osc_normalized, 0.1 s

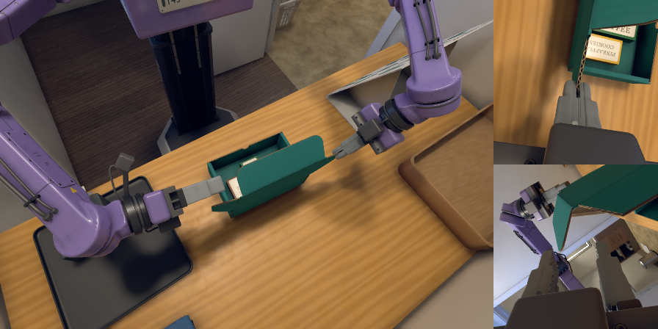R 579 -165 243, 0 98 -20, -39 -19 -90, 41. L 613 141 188, -9 -50 -86, -99 0 11, 2. Base. Camera 748 -216 713, -35 25 -90, 46 89 7

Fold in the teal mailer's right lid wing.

[-0.001, -0.015, -0.006, -0.078, -0.179, 0.132, 0.14, 0.000, 0.000, 0.000, 0.000, 0.000, 0.000, 1.00, 0.000, 0.000, 0.000]
